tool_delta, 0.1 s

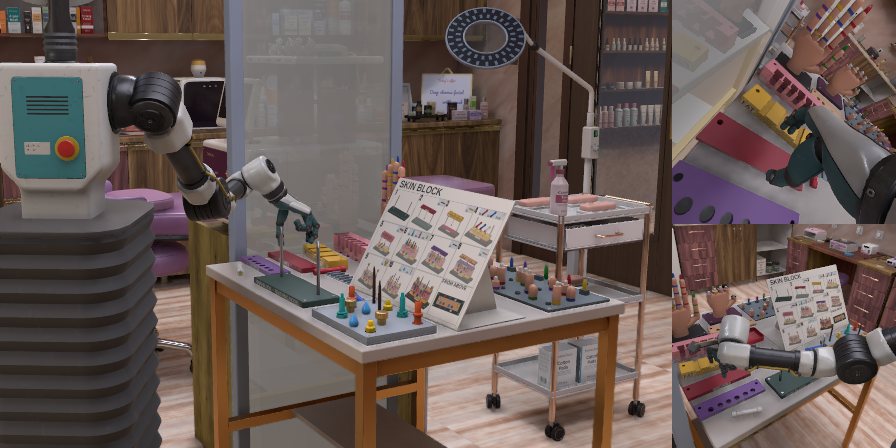R -110 520 2459, 2 100 0, 89 -2 46, 69, tips 15 5 124, 24 89 125, 6 89 125, -10 40 66, -21 39 60. Base. Camera 588, 0 19 98, 100 0 0

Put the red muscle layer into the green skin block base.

R501499505500500500501t500500500i500500500m500500500r500500500l501500500 B500500500
